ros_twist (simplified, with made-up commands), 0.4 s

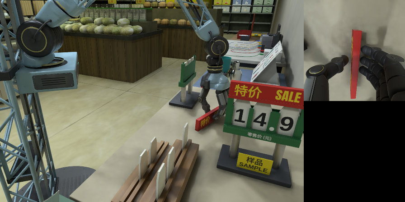R 722 -231 42, 5 -8 -100, 49 -87 9, 28, tips 0 -27 176, 30 24 178, 0 25 178, -30 24 178. Camera 228 -975 466, 25 88 -40, 96 -28 0

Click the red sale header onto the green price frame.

twist: {linear: {x: 0.000, y: 0.000, z: 0.000}, angular: {x: 0.00, y: 0.00, z: 0.00}}
gripper: {position: 0.014}
thumb: {thumb_x: 0.000, thumb_y: 0.013, thumb_z: 0.000}
index: {index_x: 0.000, index_y: -0.012, index_z: 0.000}
middle: {middle_x: 0.000, middle_y: -0.012, middle_z: 0.000}
ring: {ring_x: 0.000, ring_y: -0.012, ring_z: 0.000}
